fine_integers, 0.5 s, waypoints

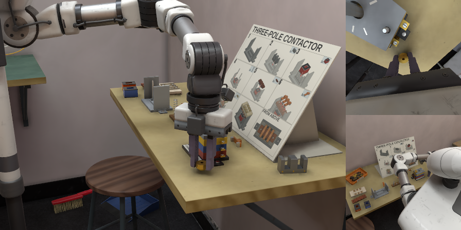R 402 -542 24, -1 0 -100, 40 -92 0, 25. Base. Camera -184 -1173 424, 59 74 -32, 78 -63 0
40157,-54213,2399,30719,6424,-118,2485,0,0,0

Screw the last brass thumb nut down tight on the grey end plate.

41788,-53291,10276,29980,9211,-112,1405,1,2,1
